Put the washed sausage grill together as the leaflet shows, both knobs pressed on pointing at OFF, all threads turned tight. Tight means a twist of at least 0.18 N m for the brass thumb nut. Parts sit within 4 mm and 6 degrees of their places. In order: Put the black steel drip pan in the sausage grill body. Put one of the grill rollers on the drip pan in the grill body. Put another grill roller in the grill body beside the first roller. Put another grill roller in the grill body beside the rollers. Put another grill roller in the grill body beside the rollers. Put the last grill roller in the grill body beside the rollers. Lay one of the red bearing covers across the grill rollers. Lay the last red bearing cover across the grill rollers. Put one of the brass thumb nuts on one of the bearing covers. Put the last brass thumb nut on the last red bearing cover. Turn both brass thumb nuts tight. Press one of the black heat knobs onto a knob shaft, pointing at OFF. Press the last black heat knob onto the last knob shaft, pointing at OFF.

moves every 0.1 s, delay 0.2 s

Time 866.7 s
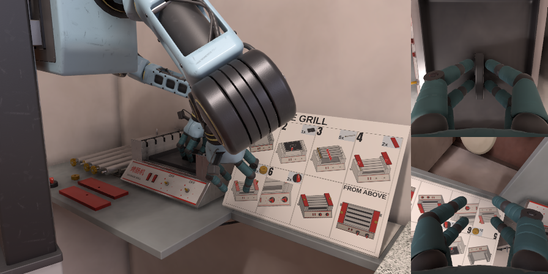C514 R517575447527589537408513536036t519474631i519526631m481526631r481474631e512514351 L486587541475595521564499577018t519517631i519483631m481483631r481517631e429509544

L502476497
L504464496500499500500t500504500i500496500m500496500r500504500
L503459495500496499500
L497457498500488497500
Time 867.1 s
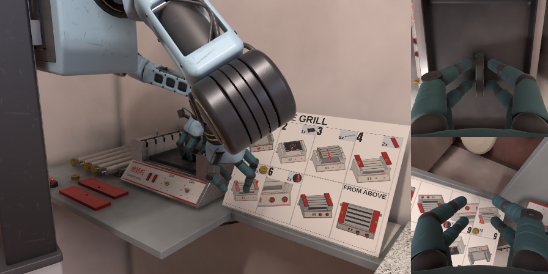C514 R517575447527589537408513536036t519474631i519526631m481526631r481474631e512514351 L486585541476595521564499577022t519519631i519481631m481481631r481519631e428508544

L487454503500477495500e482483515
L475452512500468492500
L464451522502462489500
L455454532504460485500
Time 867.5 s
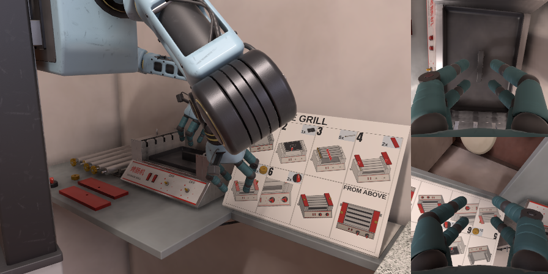C514 R518575447527589537408513536036t519474631i519526631m481526631r481474631e512514351 L486571540476595518554497584029t519523631i519477631m481477631r481522631e425503548

L451458541508460481500
L448468547510461478500
L445479550510462477500
L442498548507463478500
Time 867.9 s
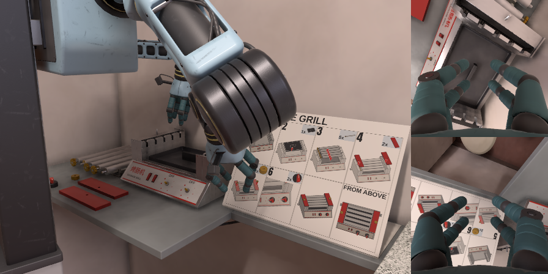C514 R517575447527589537408513536036t519474631i519526631m481526631r481474631e512514351 L473555549486598514513488598030t519523631i519477631m481477631r481522631e406495554

L440518543502465482500
L440538534496467487500
L443552525491469493500
L448561516488471498500
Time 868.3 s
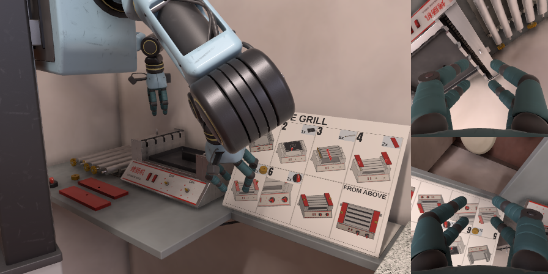C514 R517574447527589537408513536036t519474631i519526631m481526631r481474631e512514351 L455553564503598521467481592030t519523631i519477631m481477631r481523631e379481551

L453566510486473501500
L461563505487477502500
L472553501490481502500
L483537499494486502500
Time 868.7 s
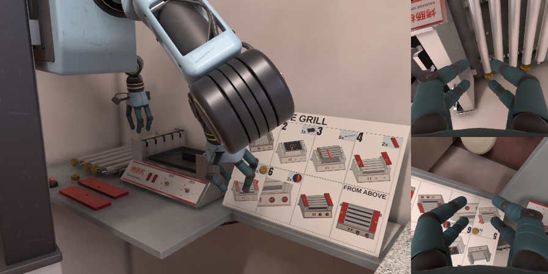C514 R517575447527589537408513536036t519474631i519526631m481526631r481474631e512514351 L437572571503599510436494577030t519523631i519477631m481477631r481523631e373477548

hold
L497507498
hold
hold
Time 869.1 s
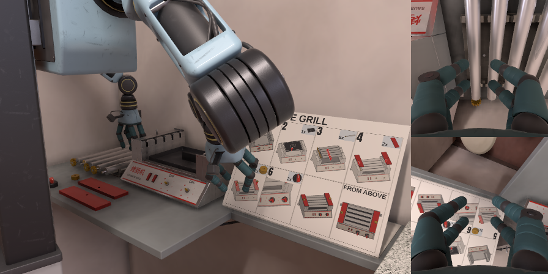C514 R517575447527589537408513536036t519474631i519526631m481526631r481474631e512514351 L429587571500600500423500564030t519523631i519477631m481477631r481523631e375482549

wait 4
L500499498
hold
hold
hold
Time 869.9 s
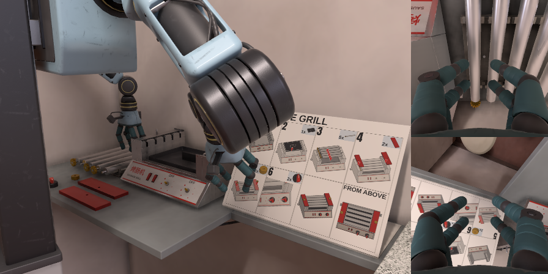C514 R517575447527589537408513536036t519474631i519526631m481526631r481474631e512514351 L429588571500600500423500564030t519523631i519477631m481477631r481523631e376483549

L503510495
L506521492
L506529492
L503531494
L501527497
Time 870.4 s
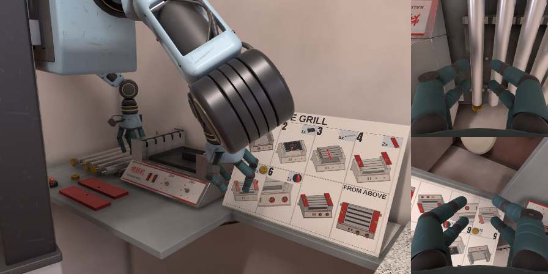C514 R517575447527589537408513536036t519474631i519526631m481526631r481474631e512514351 L431592569500600500423500564030t519523631i519477631m481477631r481523631e377485549

L499522498
L499513499
L499506499
hold
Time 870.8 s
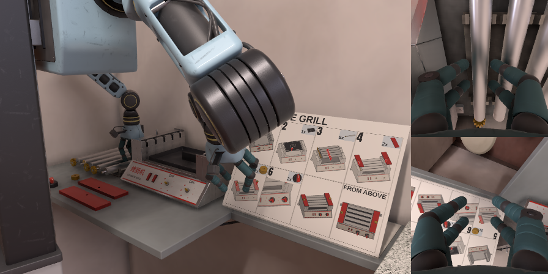C514 R517575447527589537408513536036t519474631i519526631m481526631r481474631e512514351 L431601569500600500423500564030t519523631i519477631m481477631r481523631e380491549

Lt500496500i500505500m500505500r500496500
hold
Lr500496500
Li500505500m500505500r500501500
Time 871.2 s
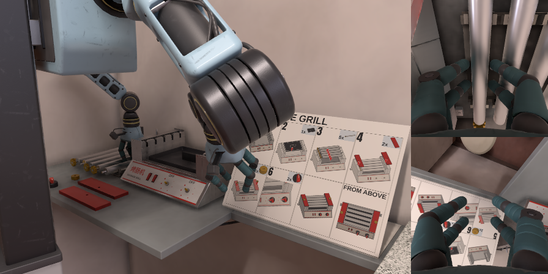C514 R517575447527589537408513536036t519474631i519526631m481526631r481474631e512514351 L431602569500600500423500564026t519521631i519479631m481479631r481521631e381492549

Lt500496499i500508498m500508498r500492498
Lt500486494i500522490m500522490r500477490
Lt500477489i500533481m500533481r500464480
Lt500475488i500535478m500535478r500463478
Lt500477489i500535479m500535479
Lr500464479
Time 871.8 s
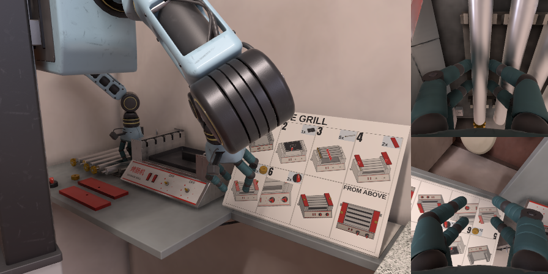C514 R517575447527589537408513536036t519474631i519526631m481526631r481474631e512514351 L431602569500600500423500564019t519518630i519483631m481483631r481518630e381492549

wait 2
L498485500
L497471502500499500500
L496462502500496500500
L495459501500491500500
L494455502498482504500
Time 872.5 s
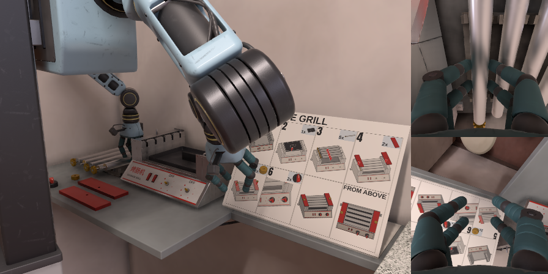C514 R517575447527589537408513536036t519474631i519526631m481526631r481474631e512514351 L431596569500600500423500563019t519518630i519483631m481483631r481518630e379490549

L493450503495474508500
L494446504493467512500
L497446504493463513500
L506448502496461509500
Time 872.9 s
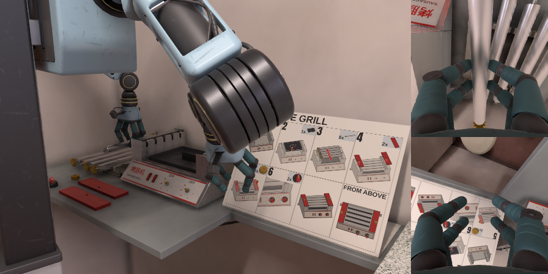C514 R517575447527589537408513536036t519474631i519526631m481526631r481474631e512514351 L429581570495600497411497546019t519518630i519483631m481483631r481518630e375481549

L516453498501460504500
L531461493507461495500
L545471488512463488500
L559482484516466482500
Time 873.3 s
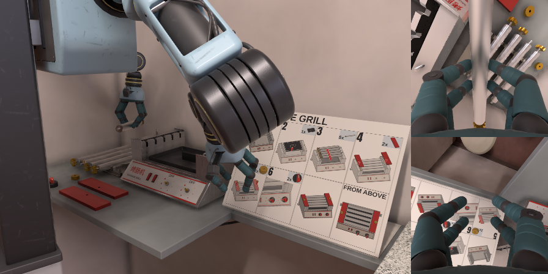C514 R517575447527589537408513536036t519474631i519526631m481526631r481474631e512514351 L431565571489599490401490503019t519518630i519483631m481483631r481518630e374477548

L568491480517469480500
L574498477517472478500
L577503476516475478500e533531510
L577508475514477478500e541539508
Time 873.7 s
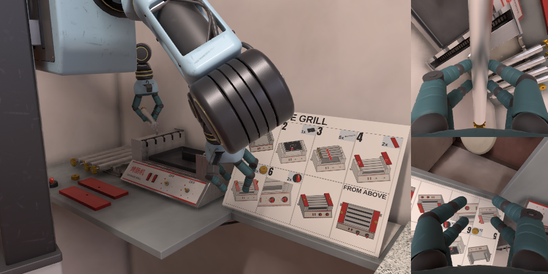C514 R517574447527589537408513536036t519474631i519526631m481526631r481474631e512514351 L451560567508599508407510465019t519518630i519483631m481483631r481518630e375477549

L578510475513478478500e549544505
L575513475512479479500
L571515476511480479500
L556517479508483481500
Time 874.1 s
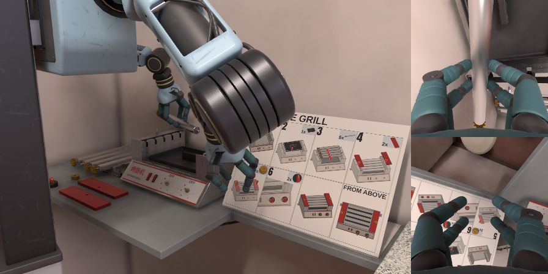C514 R517575447527589537408513536036t519474631i519526631m481526631r481474631e512514351 L477562561525592529425537446019t519518630i519483631m481483631r481518630e387490552

L540516484505487485500
L522511490503492490500
hold
hold
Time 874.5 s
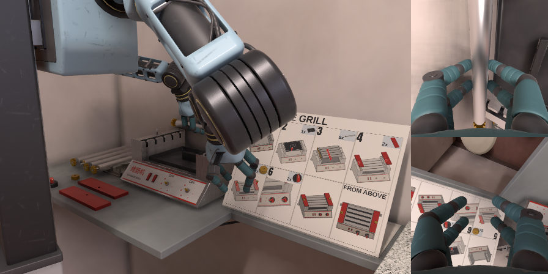C514 R518575447527589537408513536036t519474631i519526631m481526631r481474631e512514351 L495568556535583543445555437019t519518630i519483631m481483631r481518630e402504550

hold
L499500499
hold
hold
hold
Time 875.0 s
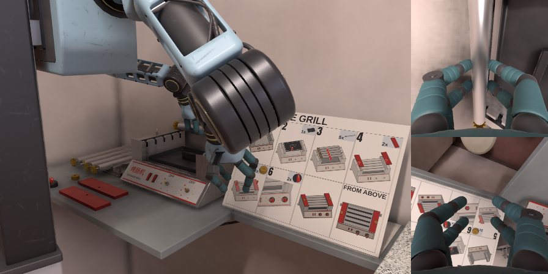C514 R517575447527589537408513536036t519474631i519526631m481526631r481474631e512514351 L497569556537582544448557437019t519518630i519483631m481483631r481518630e404506549

L498499500
hold
hold
hold
hold
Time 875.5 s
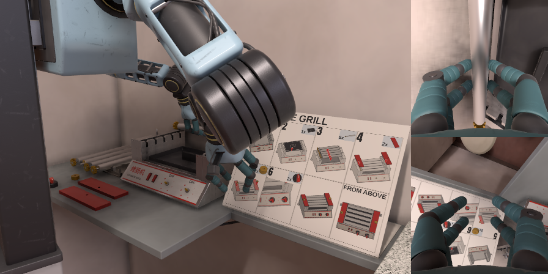C514 R517575447527589537408513536036t519474631i519526631m481526631r481474631e512514351 L497569556537582544448557437019t519518630i519483631m481483631r481518630e404506549

L500510499
L501520500
L501524500
L501520499501500500500
L499516499
